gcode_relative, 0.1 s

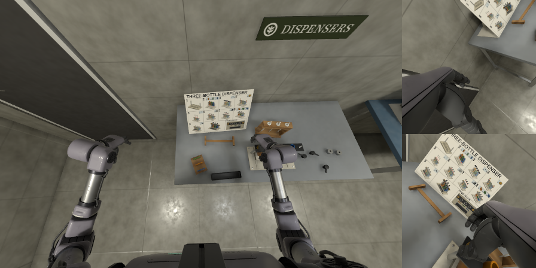R 431 -328 152, 0 0 -100, 98 20 0, 40, tips 14 18 124, 23 73 125, 5 73 125, -11 40 66, -27 38 60. L 394 405 240, -22 22 -95, -92 26 28, 96, tips 15 12 123, 26 -105 124, 5 -106 125, -16 -106 122, -40 -102 103. Base. Camera 216 -1 916, 36 -1 -93, -3 -100 0

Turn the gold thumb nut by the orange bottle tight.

T1 G91 G1 X0.0 Y0.6 Z-0.1 A0.0 B0.0 C0.0 S36.7
